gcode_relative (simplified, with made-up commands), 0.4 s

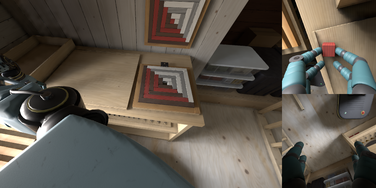R 310 -350 210, 0 0 -100, 0 100 0, 112, tips 19 -66 131, 19 66 131, -19 66 131, -19 -66 131. L 7 779 37, 0 0 -100, 96 29 0, 27, tips 18 21 131, 19 -22 131, -19 -18 131, -19 18 131. Base. Head 38 55. Camera 110 48 553, 45 35 -82, 61 -79 0

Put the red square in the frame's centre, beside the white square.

T2 G91 G1 X0.0 Y0.0 Z0.0 A0.0 B0.0 C0.0 S29.4
T2 M100 (middle) 0.0 5.0 -0.1
T2 M100 (ring) 0.0 -5.1 -0.1
